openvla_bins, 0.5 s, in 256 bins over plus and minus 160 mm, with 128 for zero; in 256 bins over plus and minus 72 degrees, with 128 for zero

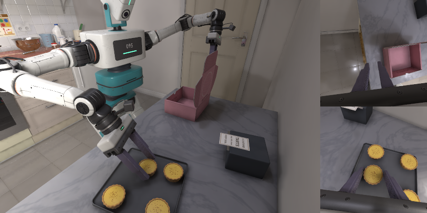R -39 187 501, 57 77 30, -22 49 -84, 65. L 293 -234 912, -6 97 25, -52 19 -83, 27. Base. Camera 1242, -1 -87 -50

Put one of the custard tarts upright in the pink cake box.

128 128 128 128 128 128 118 128 128 128 128 128 128 53 128 128 128
